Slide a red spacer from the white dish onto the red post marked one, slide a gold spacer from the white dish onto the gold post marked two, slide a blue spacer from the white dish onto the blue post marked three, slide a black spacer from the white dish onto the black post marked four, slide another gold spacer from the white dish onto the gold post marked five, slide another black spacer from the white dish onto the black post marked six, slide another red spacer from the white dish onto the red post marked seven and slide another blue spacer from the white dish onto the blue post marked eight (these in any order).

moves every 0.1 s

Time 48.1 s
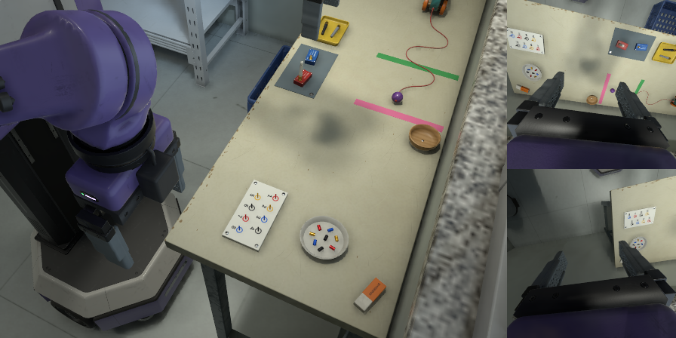C553 R470607312500600500544500590094e388569305 L528618417500600500544500590094e464550470

hold
R500502500 L500502500
R500508500e500508500 L500508500e500508500
R500516500e500516500 L500516500e500516500
R500525500e500524500 L500525500e500524500
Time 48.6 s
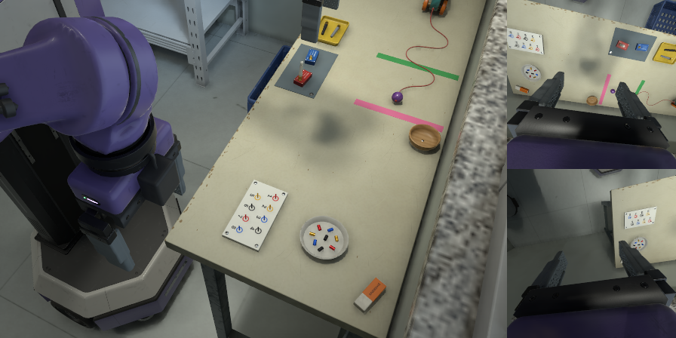C553 R470609312500600500544500590094e388571305 L528620418500600500544500590094e464552470

R500531500e499529498 L500531500e501527500
R500532500e499529498 L500532500e501528500
R500530500e500528499 L500530500e500527500
R500527500e500527500 L500527500e500527500
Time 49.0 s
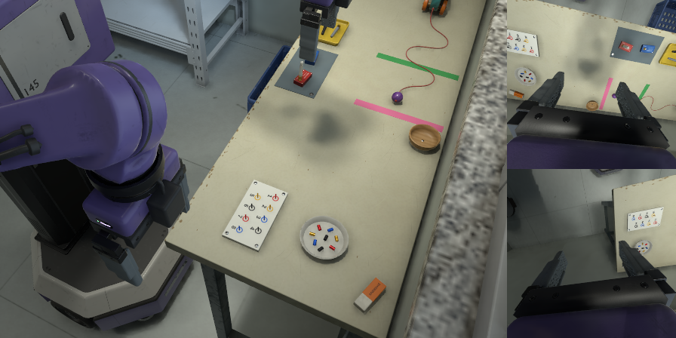C553 R470619312500600500544500590094e387580305 L529631417500600500544500590094e464561470

R500526500e500527500 L500527501e500527500
R500525500e500527500 L500526500e500527500
R500526500e500527500 L500526500e500527500
R500526500e500527500 L500526500e500527500
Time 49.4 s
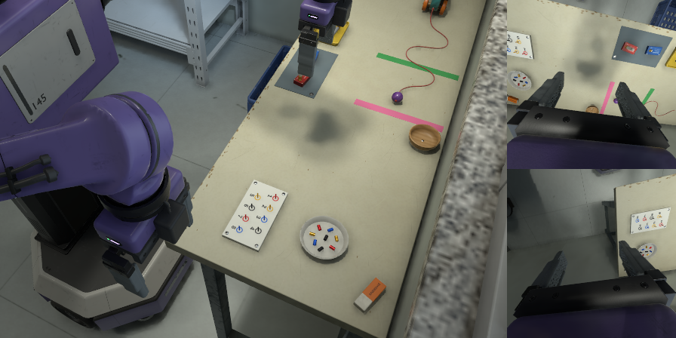C553 R470628312500600500544500590094e388589305 L529639417500600500544500590094e464570470

R500525500e500526501 L500524500e499526500
R500520500e500523502 L500519500e498525500
Re500515502 L500512500e499517500
L499505500
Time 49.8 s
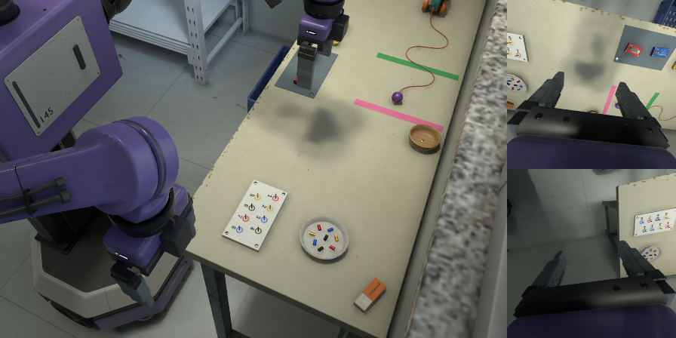C553 R470635312500600500544500590094e388597305 L529646417500600500544500590094e464578469

R499501501
hold
hold
hold
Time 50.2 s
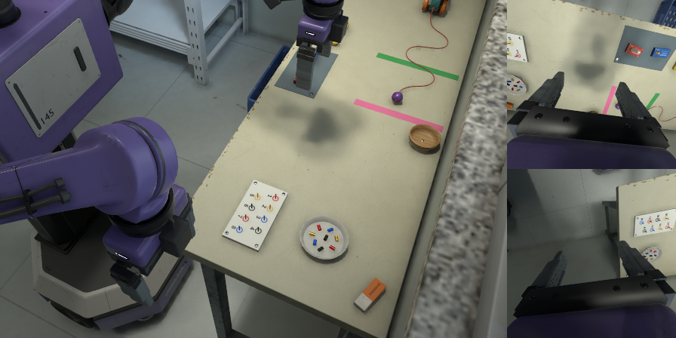C553 R470636312500600500544500590094e388597305 L528647417500600500544500590094e464579470

hold
R501500501500498500460
R502501501500496501460
R505504504501488503460
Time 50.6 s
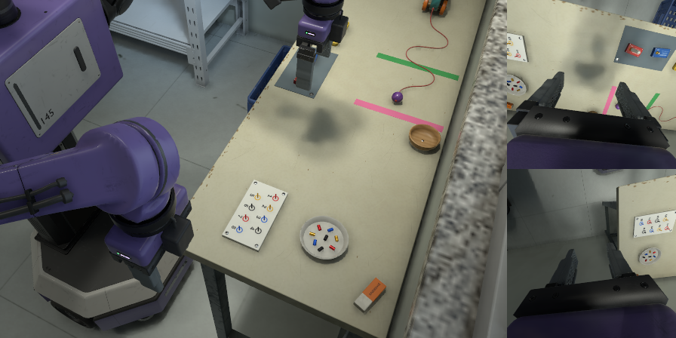C553 R470636312500600500541500591054e388597305 L528647417500600500544500590094e464579470

R508507506502480506460
R513510510502469509460
R517513513502461511487
R520515515500455513500
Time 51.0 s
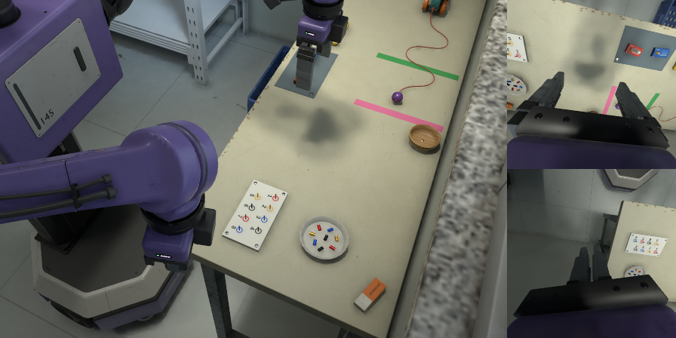C553 R474639315489599500507500600011e396596310 L528647417500600500544500590094e464579470

R521516515499453513500
R522516516497452513500
R523516516495451512500
R524516517493451512500
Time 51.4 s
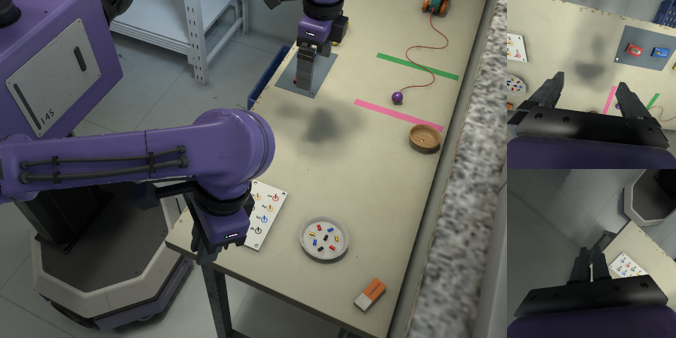C553 R482645320477597487453500588011e409596321 L528647417500600500544500590094e464579470

R525516517492451511500
R526516517490451510500
R526516518489451508500
R526516519488451506500 L500500500
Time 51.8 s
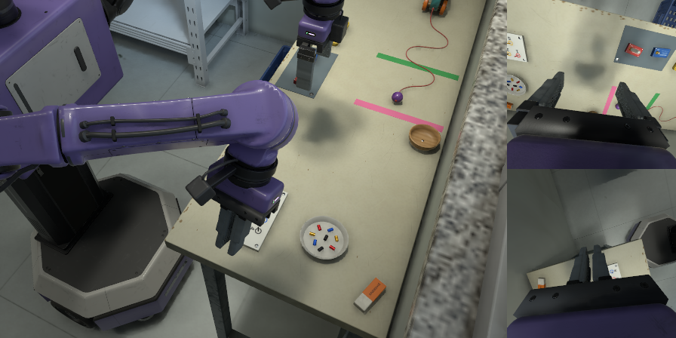C553 R491650326480591464413500549011e418597331 L528647417500600500544500590094e464579470

R527516520487451505500
R527516521486451503500
R527516522486451501500
R526516523487451498500
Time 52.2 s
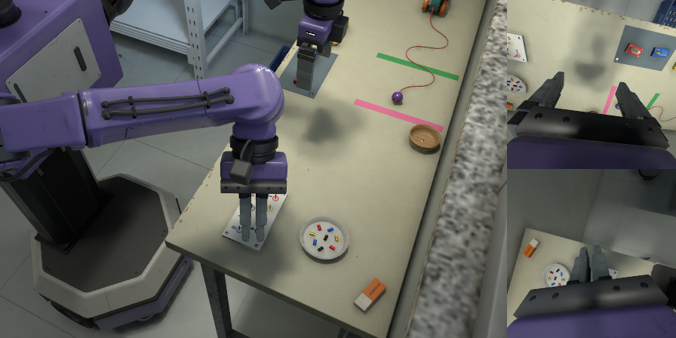C553 R500656333502583445400499495011e420597335 L529647418500600500544500590094e464579470

R525516523487451496500
R525516524488451494500
R525517525488451493500
R524519525490451491500
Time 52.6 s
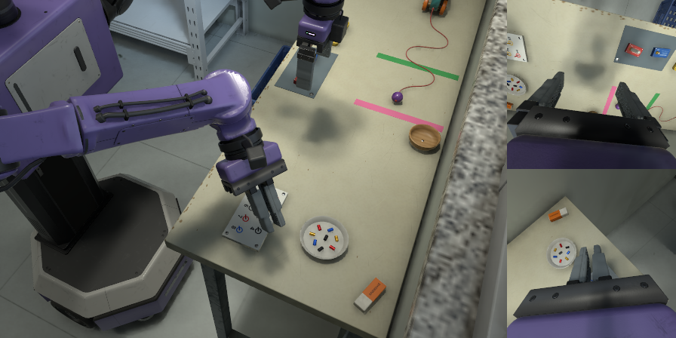C553 R508661340539573444418499442011e418597331 L528647418500600500544500590094e464579470

R523522525491452490500
R520523523493456490500
R516524521495461491500
R511521516497471493500
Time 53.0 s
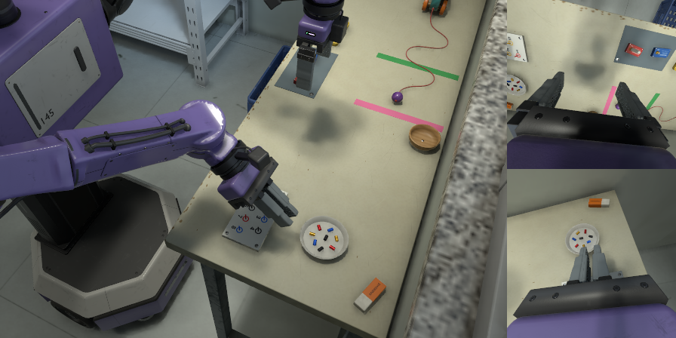C553 R515669348569564465456499410011e415601322 L528647417500600500544500590094e464579470

R507518511499481495500
R504512505500490497500
R502508501
hold
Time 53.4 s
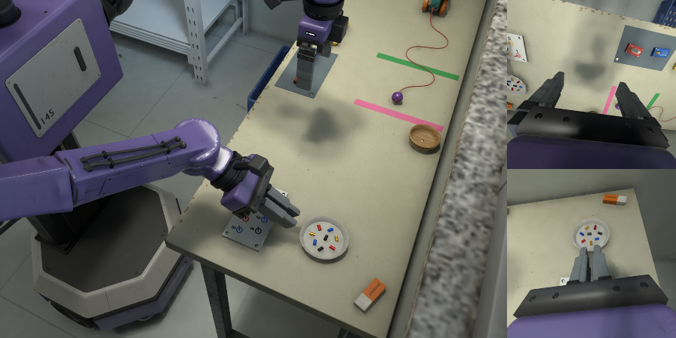C553 R517673350575561474467500406011e414605318 L528647417500600500544500590094e464579470

hold
hold
hold
R506500498
R512501497
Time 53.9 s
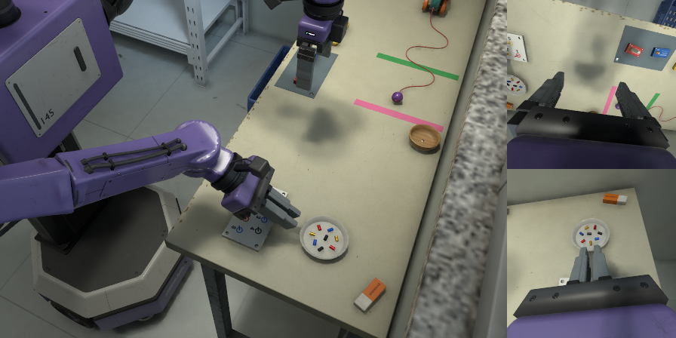C553 R517673349575561474467500406011e414605318 L528647417500600500544500590094e464579470

R519502495500499499500
R521504494
R521507494
R518509494
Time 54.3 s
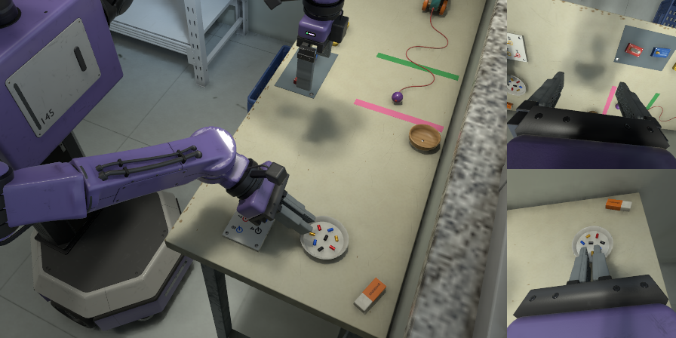C553 R524675347575561474468500405011e417608319 L528647417500600500544500590094e464579470

R512511496
R507511498
R503510499
R501507500
